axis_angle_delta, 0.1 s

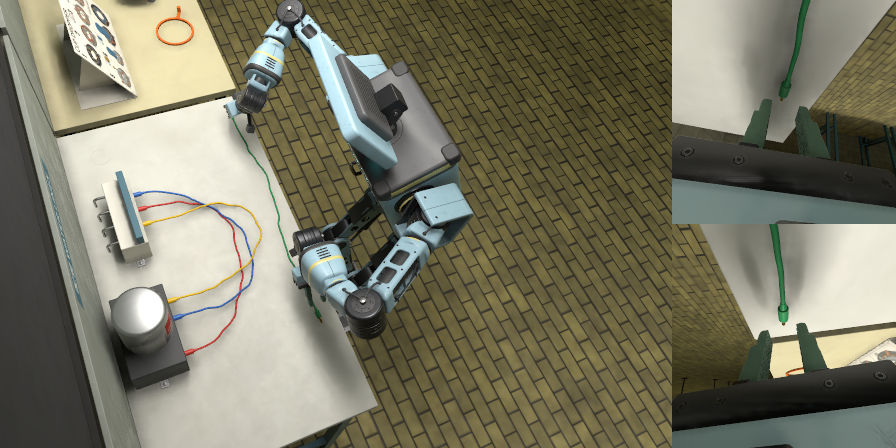R 353 -491 59, 10 -54 -83, 99 17 1, 30. L 361 259 63, 1 54 -84, -100 0 -1, 30. Base. Camera 773 802 1725, -30 -40 -87, -91 40 13

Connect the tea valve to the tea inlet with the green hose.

right position: 0.1 -0.2 -0.4
left position: 0.0 0.3 -0.4; rotation: 0.01 0.19 -0.98 0.1
base: 0.0 0.0 0.0
